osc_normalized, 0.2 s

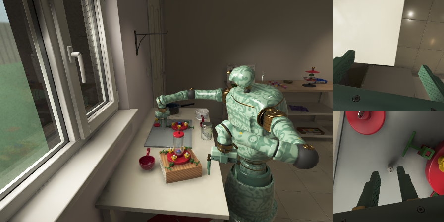R 605 -355 857, 0 -1 -100, -97 -26 0, 29. L 460 381 934, 6 11 -99, -90 44 0, 110. Base. Camera 826 1015 1525, -17 -91 -37, -98 20 -4

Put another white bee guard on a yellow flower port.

[-0.011, 0.002, -0.043, 0.000, 0.000, 0.000, 0.47, 0.000, 0.000, 0.000, 0.000, 0.000, 0.000, -0.99, 0.000, 0.000, 0.000]
